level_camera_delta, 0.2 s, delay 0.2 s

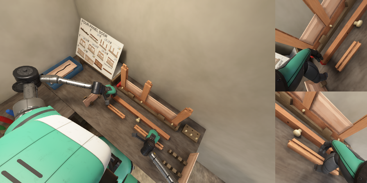R 188 907 147, 0 100 1, 60 -1 80, 48, tips 16 15 125, 24 78 126, 6 78 125, -10 40 66, -21 39 60. L -112 837 412, -20 98 0, -79 -16 -59, 48, tips 15 -15 124, 24 -79 125, 7 -78 125, -10 -40 66, -21 -39 60. Base. Camera 964, 10 87 49, 99 -12 0

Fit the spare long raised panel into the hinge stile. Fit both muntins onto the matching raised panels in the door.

R500500500500500500501i499500500m500500500r500500500l500500500 L542544437504472482499t500500500i500500500m500500500r500500500l500500500 B500500500
